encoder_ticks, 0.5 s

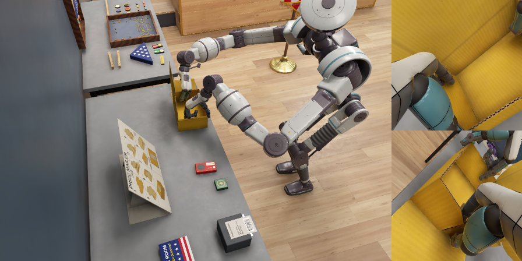R joints 89 42 -57 84 92 -63 -69, 840 -170 25, 32 4 -95, -4 100 3, 0, tips 18 46 152, 30 63 153, 6 64 153. L joints 87 26 -53 101 33 -98 47, 787 61 71, -11 12 -99, -99 3 11, 77, tips 24 10 151, 22 -121 155, 8 -54 93. Torso joints 379. Base. Camera 967 1317 1303, -9 -68 -72, -99 16 -2
3066,2526,1396,3002,3095,1330,1259,0,18,46,152,30,63,153,6,64,153,3038,2348,1440,3198,2422,928,2578,77,24,10,151,22,-121,155,8,-54,93,379,0,0,2048

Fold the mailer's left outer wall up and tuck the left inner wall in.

3056,2517,1389,2977,3094,1331,1240,0,25,69,144,29,52,149,6,57,150,3094,2277,1380,3085,2440,829,2539,73,22,8,151,14,-116,155,9,-53,93,378,0,0,2049
